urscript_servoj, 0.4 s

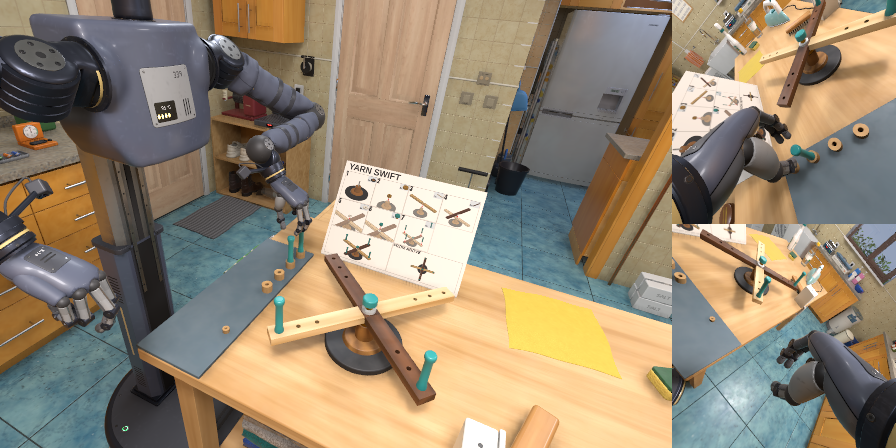R joints 51 118 -92 141 51 -18 26, 281 -371 222, 1 0 -100, 94 34 1, 29, tips 15 25 124, 23 68 126, 6 69 126, -10 41 66, -22 39 59. L joints 44 51 -92 140 5 -89 91, 339 145 140, 0 0 -100, -100 0 0, 31, tips 15 -24 124, 24 -69 125, 7 -70 125, -10 -40 66, -21 -39 60. Torso joints 884. Base. Camera 752 -606 648, -31 81 -50, 91 40 8
servoj([0.8981, 2.0597, -1.6047, 2.4676, 0.8966, -0.3094, 0.4479]) # right
rq_move(178) # right
set_thumb([0.015, 0.025, 0.124]) # right
set_index([0.023, 0.068, 0.126]) # right
set_middle([0.006, 0.069, 0.126]) # right
set_ring([-0.010, 0.041, 0.066]) # right
set_little([-0.022, 0.039, 0.059]) # right
servoj([0.7694, 0.8969, -1.6127, 2.4487, 0.0934, -1.5481, 1.5962]) # left
rq_move(174) # left
set_thumb([0.015, -0.024, 0.124]) # left
set_index([0.024, -0.069, 0.125]) # left
set_middle([0.007, -0.070, 0.125]) # left
set_ring([-0.010, -0.040, 0.066]) # left
set_little([-0.021, -0.039, 0.060]) # left
set_torso([0.884])
set_base([0.000, 0.000, 0.0000])

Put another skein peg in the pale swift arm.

servoj([0.8961, 2.0587, -1.6025, 2.4666, 0.8982, -0.3102, 0.4473]) # right
set_thumb([0.015, 0.024, 0.124]) # right
set_little([-0.021, 0.039, 0.059]) # right
servoj([0.7586, 0.8923, -1.6192, 2.4451, 0.0787, -1.5498, 1.6013]) # left
rq_move(173) # left
set_thumb([0.014, -0.024, 0.124]) # left
set_little([-0.021, -0.040, 0.060]) # left
set_base([0.000, 0.000, -0.0002])
